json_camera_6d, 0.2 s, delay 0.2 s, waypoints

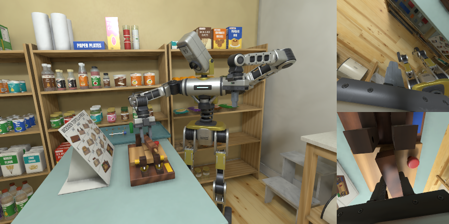R -115 150 935, 15 99 -4, 92 -12 38, 32. L 325 -36 857, 4 98 20, -66 -12 74, 0. Base. Camera 439, -4 -98 -20
{"right": {"position": [-0.115, 0.150, 0.935], "rotation": [-0.369, 0.090, 0.925, 0.918, -0.120, 0.378], "gripper": 0.032}, "left": {"position": [0.325, -0.036, 0.857], "rotation": [-0.751, 0.162, -0.640, -0.658, -0.122, 0.743], "gripper": 0.000}, "base": [0.000, 0.000, 0.000]}

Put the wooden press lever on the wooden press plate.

{"right": {"position": [-0.115, 0.149, 0.942], "rotation": [-0.369, 0.092, 0.925, 0.918, -0.120, 0.378], "gripper": 0.000}, "left": {"position": [0.326, -0.036, 0.857], "rotation": [-0.752, 0.163, -0.639, -0.658, -0.121, 0.743], "gripper": 0.000}, "base": [0.000, 0.000, 0.000]}
